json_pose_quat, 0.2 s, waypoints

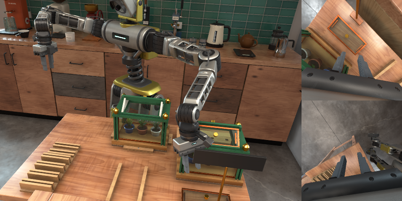R 390 -241 281, 0 0 -100, -98 -22 0, 32. L 393 621 127, 0 21 -98, 87 -48 -10, 35. Base. Camera 1037 899 735, -71 -53 -46, -61 79 5
{"right": {"position": [0.390, -0.241, 0.281], "rotation": [0.002, -0.779, 0.626, 0.001], "gripper": 0.032}, "left": {"position": [0.393, 0.621, 0.127], "rotation": [0.091, -0.858, -0.502, -0.054], "gripper": 0.035}, "base": [0.000, 0.000, 0.000]}

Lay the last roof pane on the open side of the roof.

{"right": {"position": [0.389, -0.242, 0.282], "rotation": [0.000, -0.780, 0.625, -0.001]}, "left": {"position": [0.390, 0.642, 0.113], "rotation": [0.096, -0.814, -0.569, -0.069]}, "base": [0.000, 0.000, -0.001]}
